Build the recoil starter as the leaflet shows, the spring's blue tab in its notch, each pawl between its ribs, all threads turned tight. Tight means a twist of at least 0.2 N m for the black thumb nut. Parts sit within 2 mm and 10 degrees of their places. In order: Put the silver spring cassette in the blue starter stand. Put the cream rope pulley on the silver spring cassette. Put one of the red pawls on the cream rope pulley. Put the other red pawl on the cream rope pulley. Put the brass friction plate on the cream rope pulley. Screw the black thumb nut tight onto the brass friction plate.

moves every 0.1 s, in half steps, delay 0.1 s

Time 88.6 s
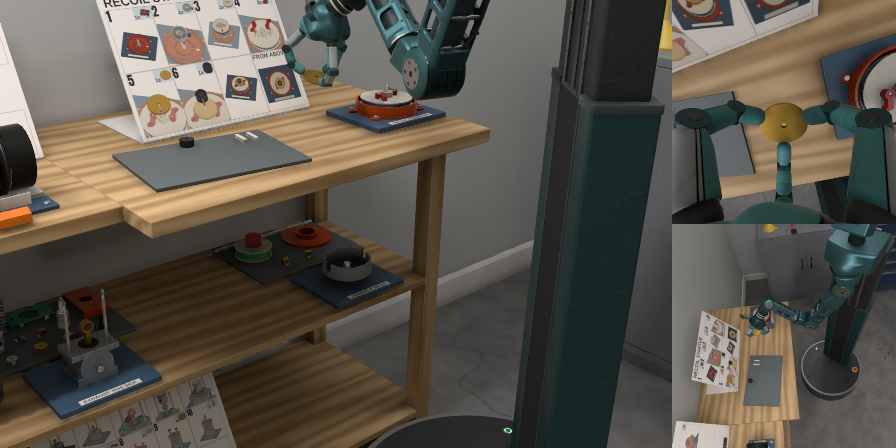C523 R496607696485597521598517490047t500468638i527516639m472516639e545587628

R594504573483502483500i485489491m516488490
R594508573481502485500i485489491m516488490
R590512569482502487500i485489491m516488490
R584516563483502492500i485489491m516488490
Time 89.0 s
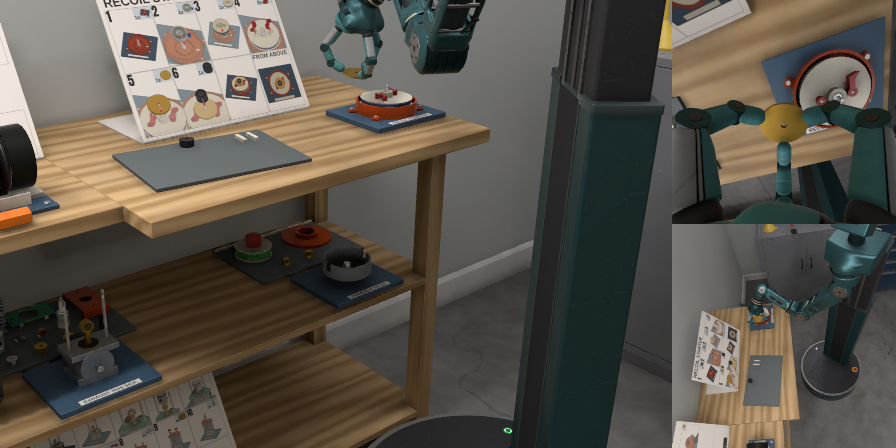C523 R516609710496600508599505487047t500468638i527516639m472516639e549580643

R568520550489502494500i485489491m516488490
R553524538493502496500i485488491m516488490
R531524522i485488491m516488490
R514522511t500514492i485488491m516488490
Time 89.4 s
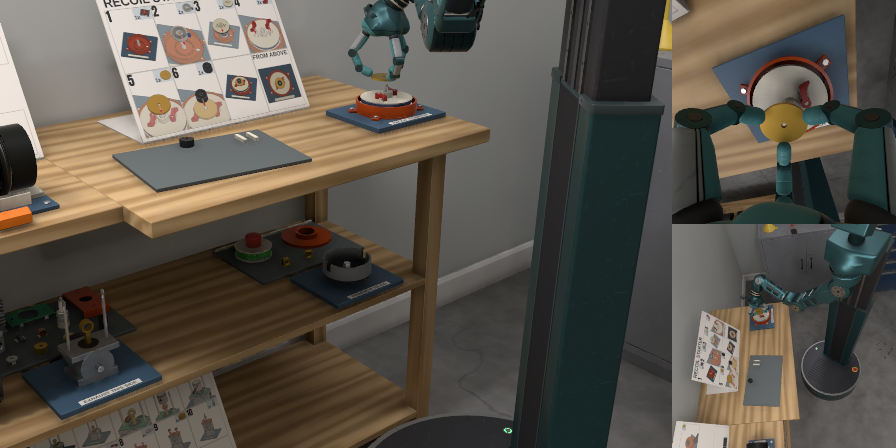C523 R530613720500600500599500486047t500468638i527516639m472516639e554573653

R504514504i485488491m516488490
Ri485488491m516488490
R500500500i485488491m515487490
Ri485488491m515487490
Ri485488491m515487490
Ri485488491m515487490
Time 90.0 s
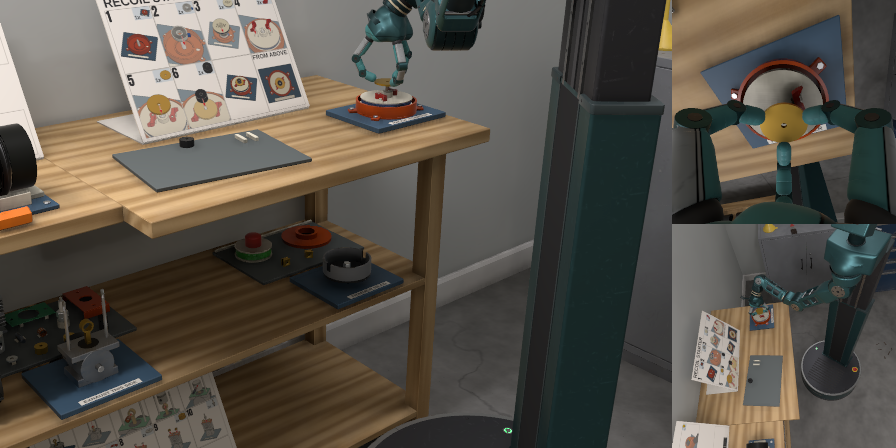C523 R531616721500600500599500486047t500468638i527516639m472516639e555572654

R499502499i485488491m515487490
R499504499i485488491m515487490
R500506500i486488491m515487490
R500506500i486488491m515487490
R500508500i486488491m515487490
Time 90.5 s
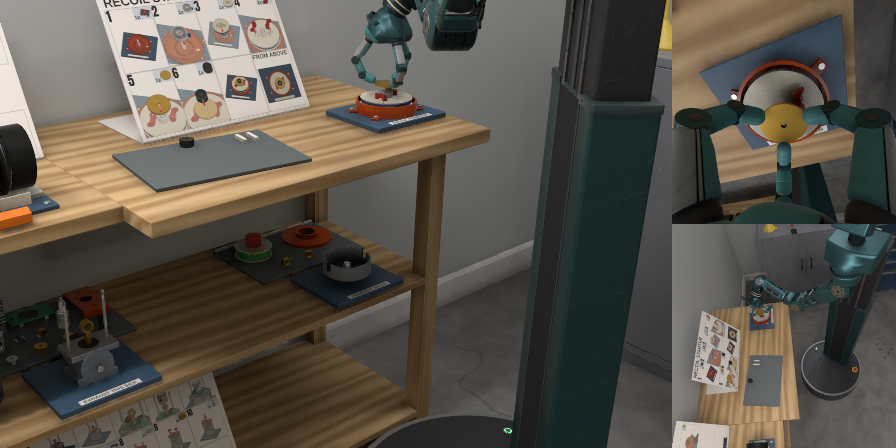C523 R531617721500600500599500486047t500468638i527516639m472516639e554572654

R501508499i486488491m515487490
R501510499i486488491m515487490
R500510500i486488491m515487490
R500508500i486488492m515487491
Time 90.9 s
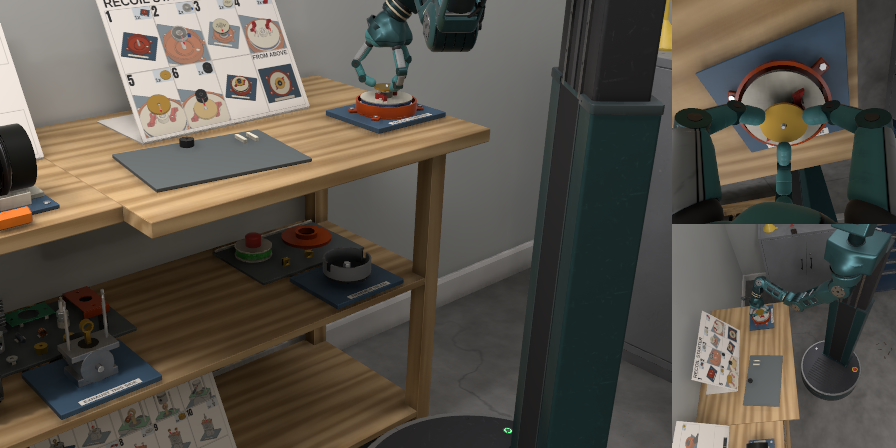C523 R531619721500600500599500486047t500468638i527516639m472516639e555573654

R500506500i486488492m515487491
R500506500i486488492m515487491
Ri486488491m515487490
Ri486488491m515487490
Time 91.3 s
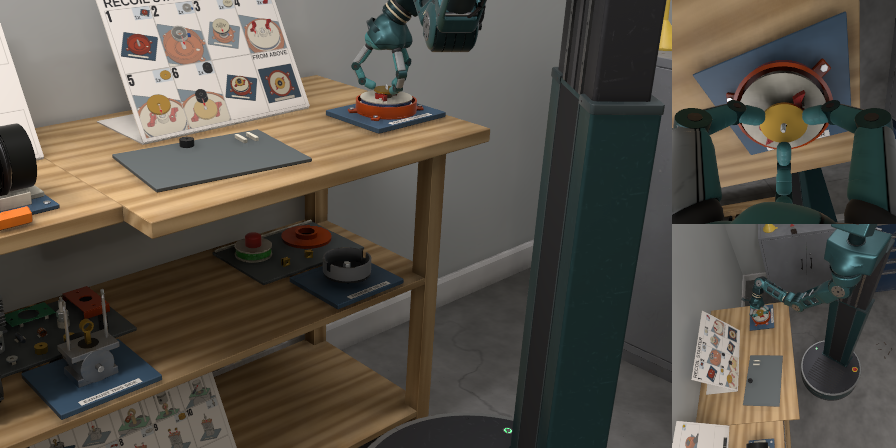C523 R531620721500600500599500486047t500468638i527516639m472516639e555573654

Ri486488491m515487490
Ri486488491m515487490
R500500500t500515491i486488491m515487490
Ri486488492m515487491
Ri486488491m515487490
Ri486488491m515487490
Rt500513493i488490493m513489492
Rt500505497i495495497m506495497
R499502499500498500500t500500501i500500501m500500501
Rt500499501i501501502m499501502
R499502499499500501500t500498504i502501504m498501504
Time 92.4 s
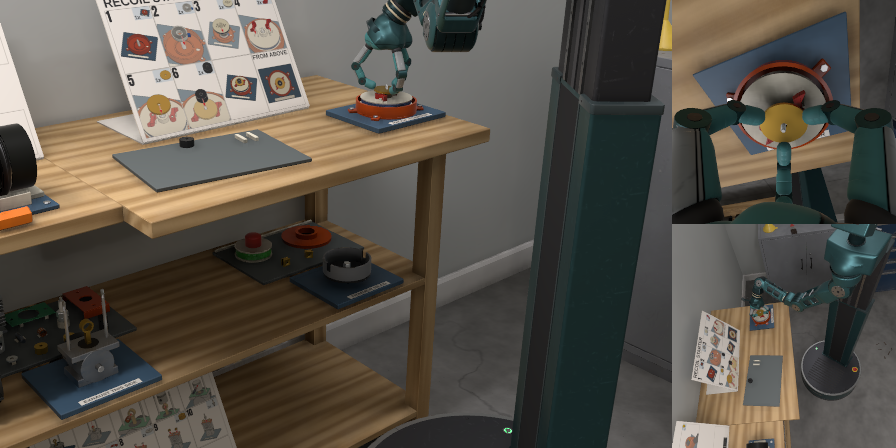C523 R531620721500600500599500486047t500468638i527516639m472516639e555573654

R500500500t500497504i502501504m497501504
R500498500i502501503m498501503
R500494500t500499501i501501502
R500490500i500500501m501500500
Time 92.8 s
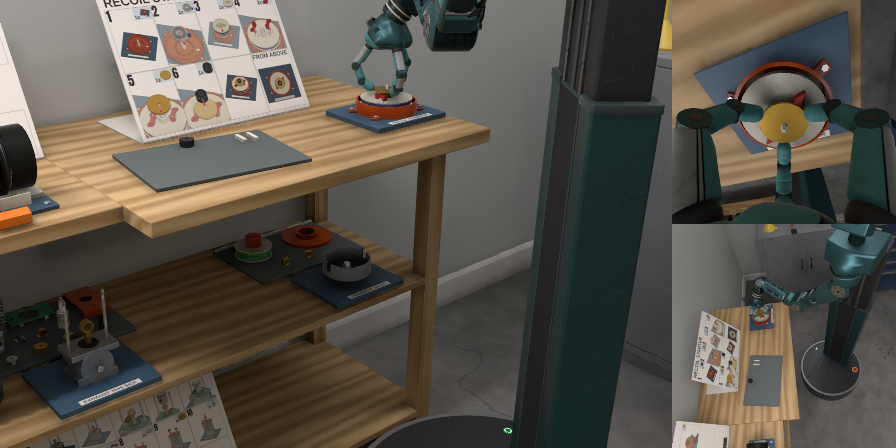C523 R531620721500600500599500486053t500465642i530517643m469518643e555573654

R500480500t500499501i500500499m500500499
R499470499t500498501i501500499
R484462487503500500500m499501500
R464458473507500501500i502501500
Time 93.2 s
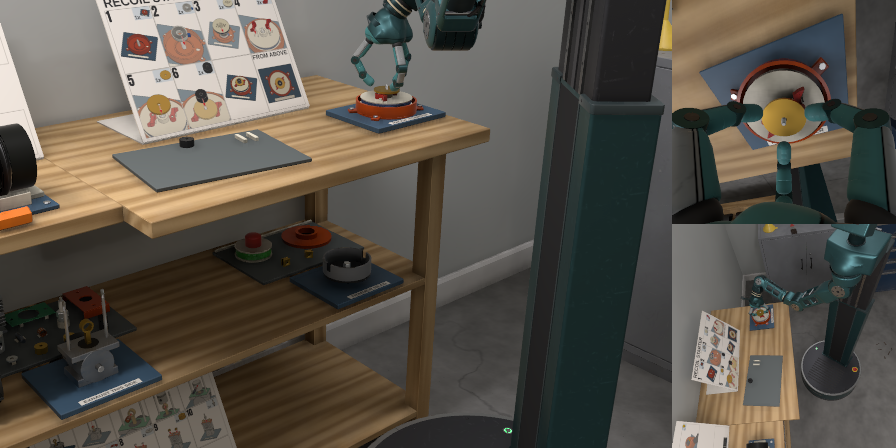C523 R531616721500600500599500486054t500464643i530517643m469518643e555572654

R437466455514500506500t500499500
R417476438520500508500
R406488430524500513500
R405494429524500515500
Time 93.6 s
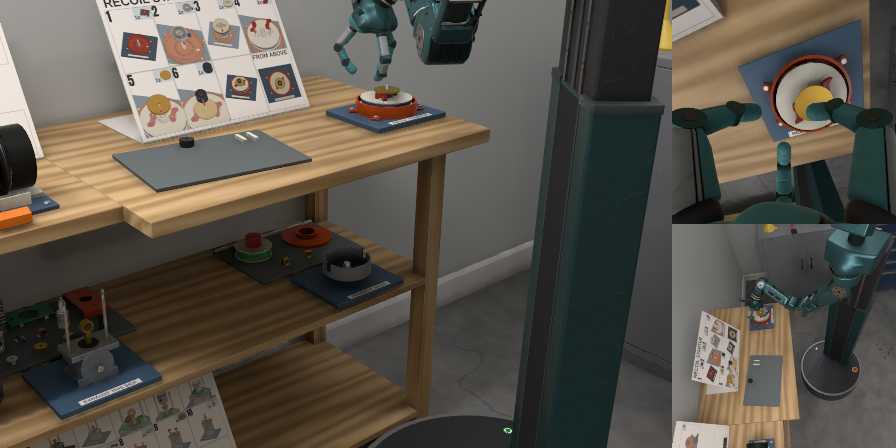C523 R519609713497600509599505487057t500463643i532518643m468518643e550579646

R405500429521500518500
R403502430519500521500
R405504431510498518500
R403506433503498514500
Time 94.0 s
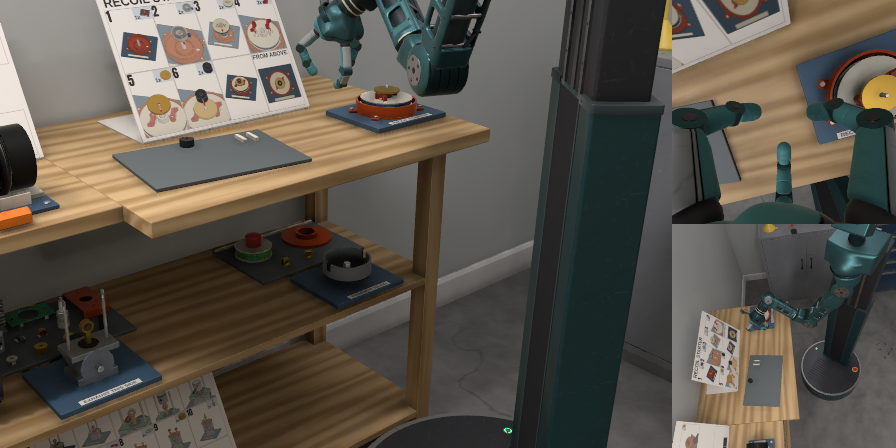C523 R498608699485596525598519488057t500463643i532518643m468518643e547587628

R403508433497498511500
R403510433493498510500
R403512433492498511500
R403512433492498511500
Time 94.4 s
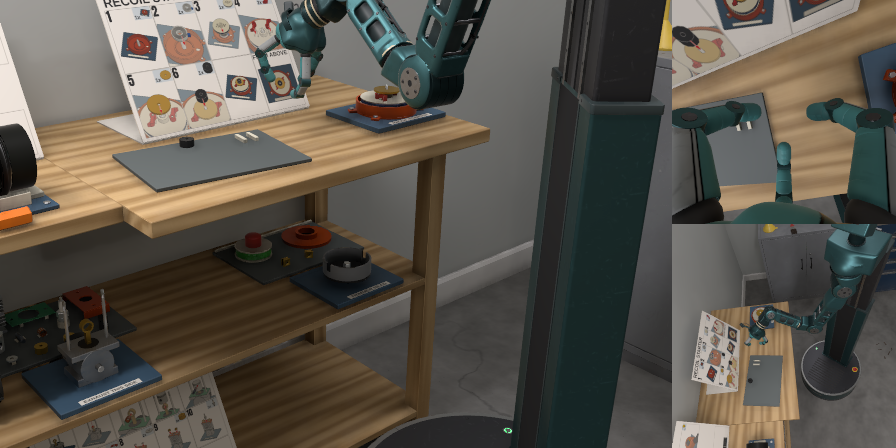C523 R478610685476594524596527489057t500463643i532518643m468518643e543589621

R405514431492498511500
R405514434492498511500
R409518436494498509500
R415518441497498506500
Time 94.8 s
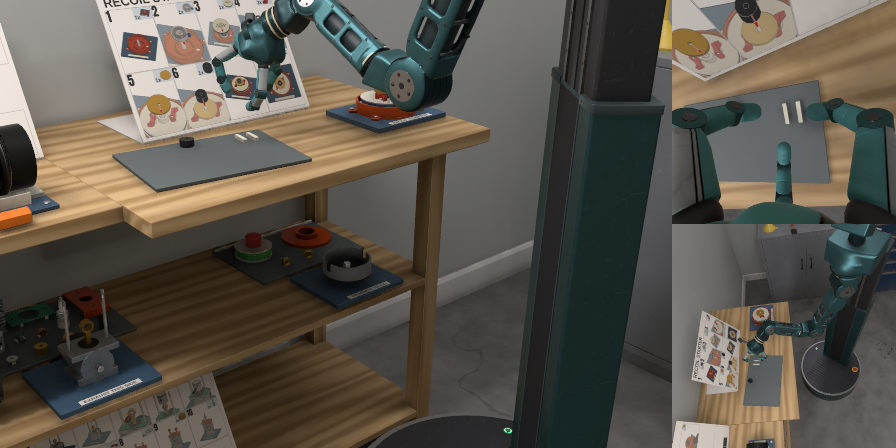C523 R457613670469593518594533489057t500463643i532518643m468518643e537589617

R427518448499498504500
R442516459
R459516471
R473514482
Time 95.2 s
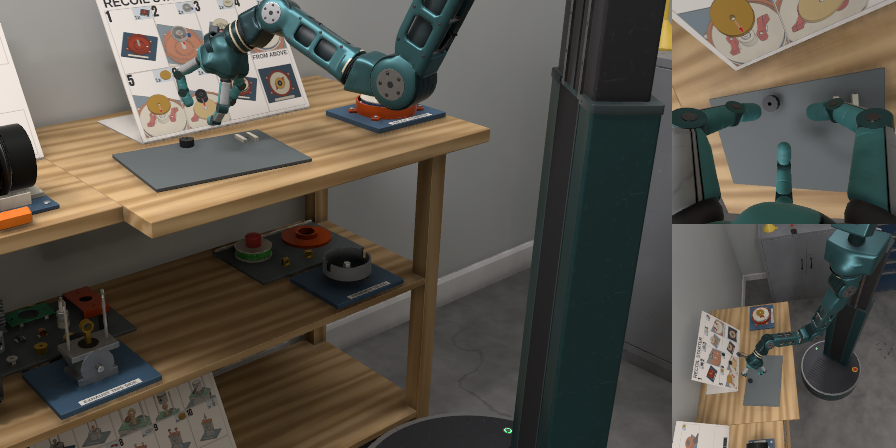C523 R441617660467593517593535489057t500463643i532518643m468518643e531588615

R487512490
hold
hold
hold
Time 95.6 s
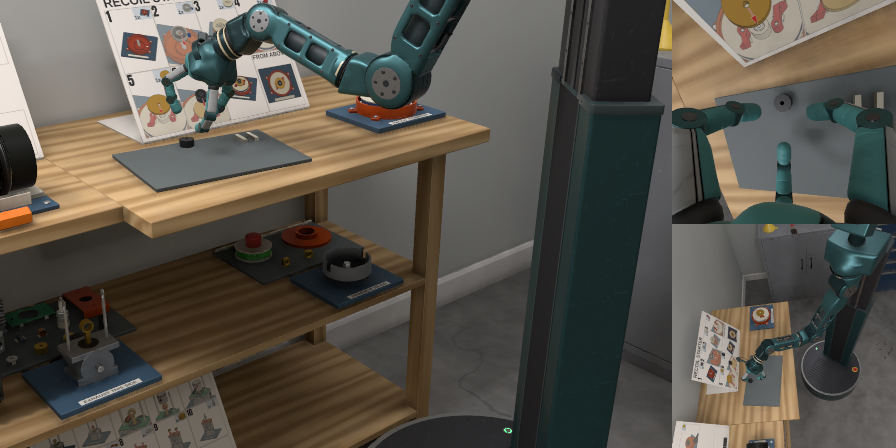C523 R438619657466593517593536489057t500463643i532518643m468518643e529587614

Rt500503496i496498494m503498494
Rt500505493
Rt500505494i496498494m503498494
Ri496498498m504498498
Rm504498499
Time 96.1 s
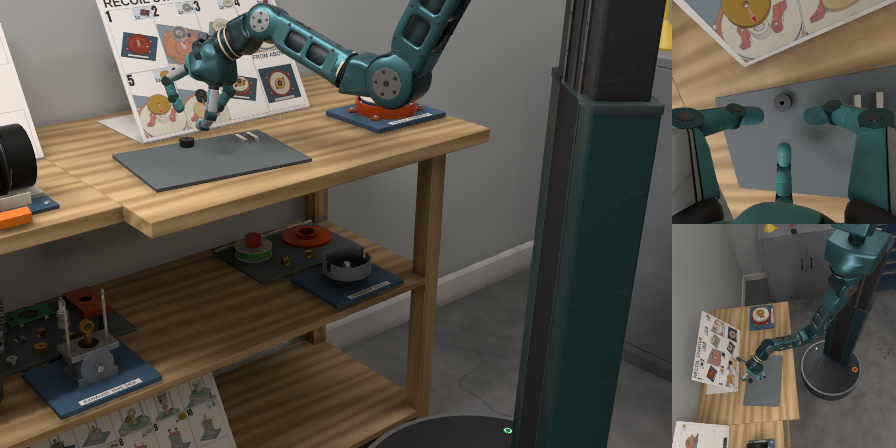C523 R438619657466593517593536489048t500467637i528516637m472516638e530587614

Ri497498500
Rt500502500
Rt500503500
Rt500500501i498499499m502499499
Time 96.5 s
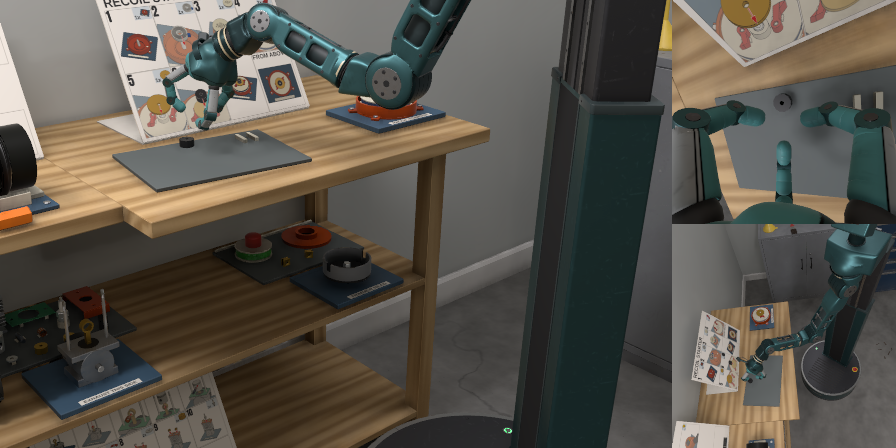C523 R438619657466593517593536489043t500469636i525514637m475514637e530587614

Rt500502500i500500499m501500500
R499502501499500499500i501500500
R493506504496500493500m499500500
R489510506493500485500
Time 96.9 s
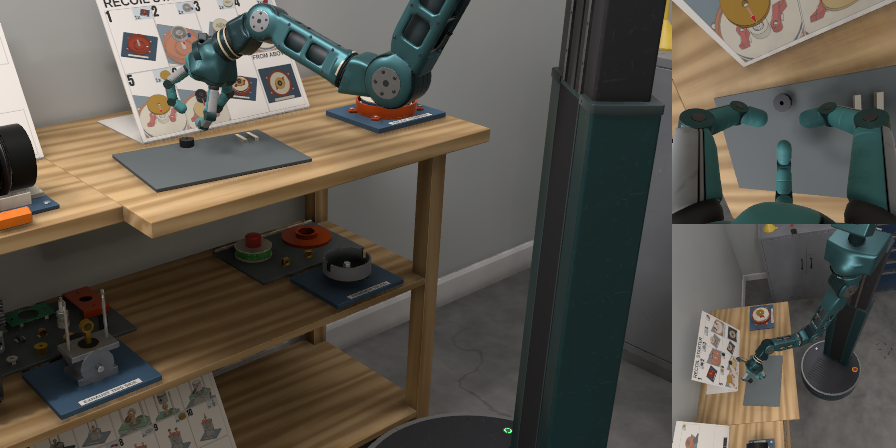C523 R438619657467593516593535489040t500471637i524514636m476514636e529587614

R483514509491502475500
R480518509490502468500
R480522509486500461500
R483524509484500456500
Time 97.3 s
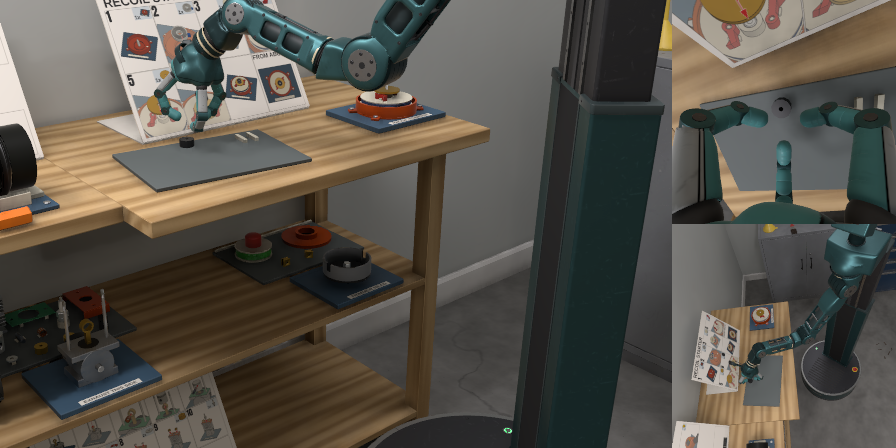C523 R435623659486599509598516486040t500472637i525514636m476514636e520581619

R485524507484500459500
R490526504487502465500
R494528503491502477500
R500530500496500487500
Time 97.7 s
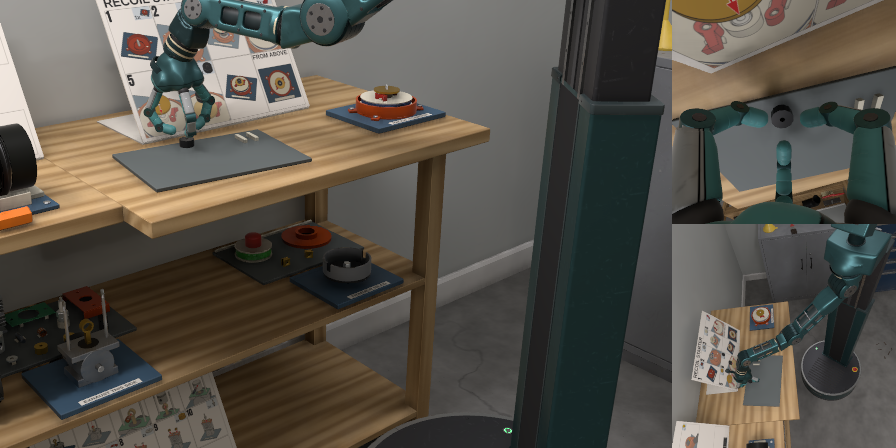C523 R433628660513599499598487485040t500472637i525514636m476514636e502564627

R501526499
R501518499
R500508500500500500500
hold
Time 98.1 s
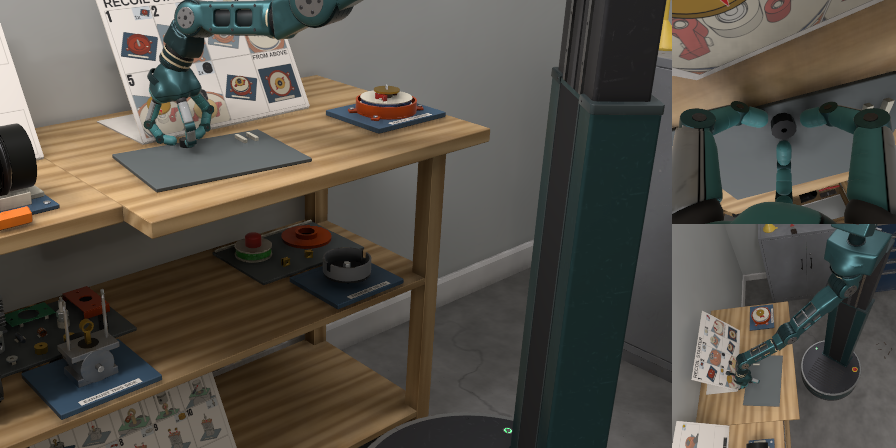C523 R433633660517599497598483486040t500472636i525514636m476514636e497557629

hold
hold
Rt500504500i497498500m503498500
Rt500509500i492495500m508495500
Rt500511500i490494500m510494500
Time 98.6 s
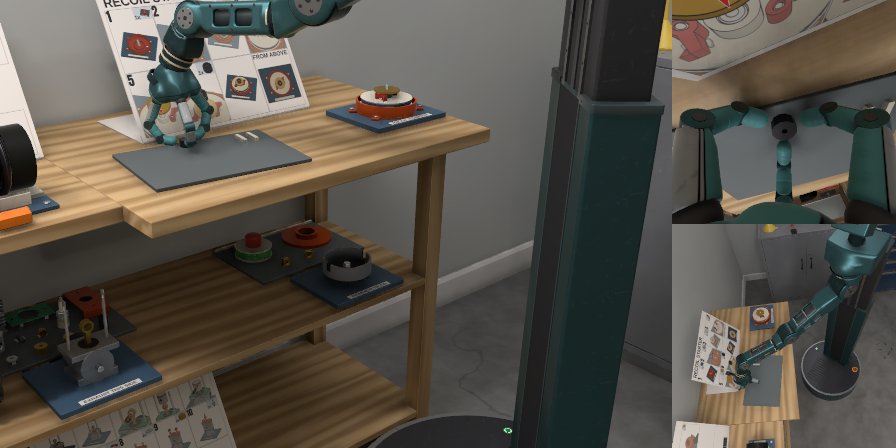C523 R433633660517599497598483486039t500472636i524514636m476514636e497557629

Rt500501499i498499499m502499499
Rt500502498i496498497m504498497
Rt500504496i493496494m507496494
hold
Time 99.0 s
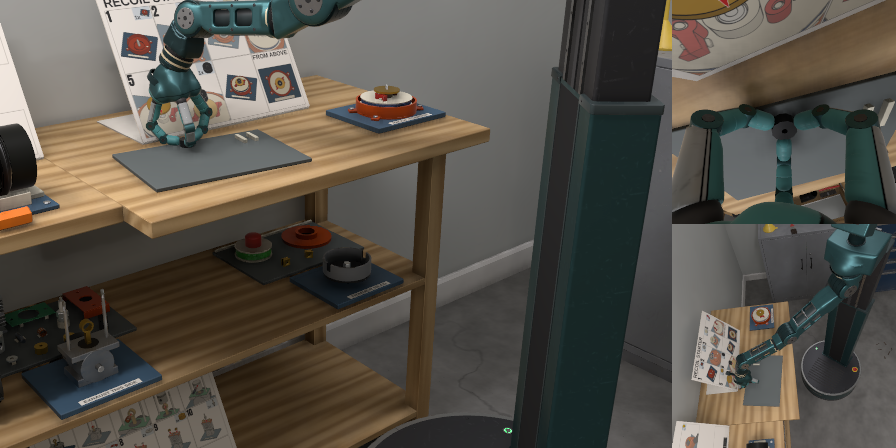C523 R433633660517599497598483486026t500479636i519511636m481511636e497557629

Rt500504499i495497498m505497498
Rt500503499i496498499m504498499
hold
hold
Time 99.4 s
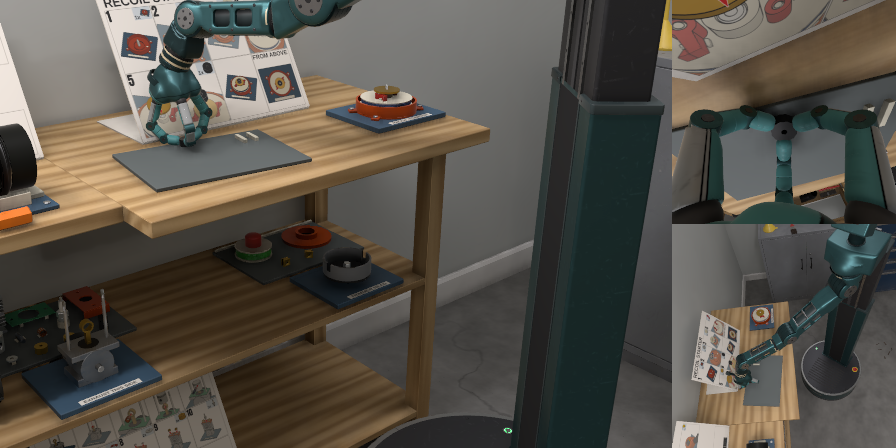C523 R433633660517599497597483486023t500480636i517510635m483510635e497557629

R500498500
R500488500e500488500
R501472499e500470500
R500454500e501458499
